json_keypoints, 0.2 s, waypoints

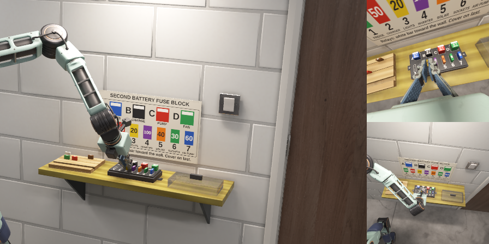R 281 -534 788, 68 -15 -71, -22 -98 0, 6. Base. Camera -1355 -839 1355, 97 6 -23, 8 -100 6
{"arm": {"points": [198.5, -515.2, 874.0, 283.5, -520.9, 788.5, 277.7, -546.3, 788.4]}, "base": [0.0, 0.0, 0.000]}

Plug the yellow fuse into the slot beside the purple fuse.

{"arm": {"points": [198.2, -514.7, 873.6, 284.0, -518.5, 788.4, 277.1, -548.7, 788.4]}, "base": [-0.3, 0.0, 0.000]}
